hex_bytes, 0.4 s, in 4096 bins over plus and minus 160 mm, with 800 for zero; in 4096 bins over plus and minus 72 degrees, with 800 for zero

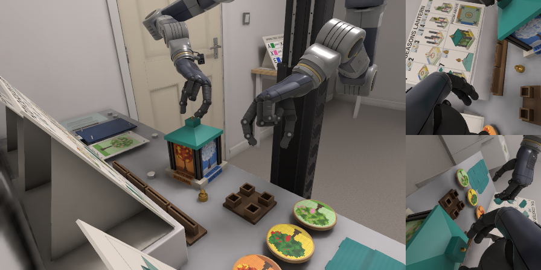R -44 227 649, -28 90 -34, 76 0 -65, 42, tips 14 16 125, 23 74 125, 6 74 125, -10 42 57, -22 41 51. L 123 234 459, -14 91 -40, 99 12 -9, 49, tips 15 -16 125, 23 -81 126, 6 -80 125, -10 -40 66, -21 -39 60. Base. Camera 1204, -3 42 91, 100 6 0

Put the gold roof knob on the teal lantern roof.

72341E7A08A07EB97E84780C7FC8008008008008008008008027E48348077EB83A9D6540A2175B8EB6F69918007E27FA8008218018008217FA7FF80A7F37FE8007F2800800800
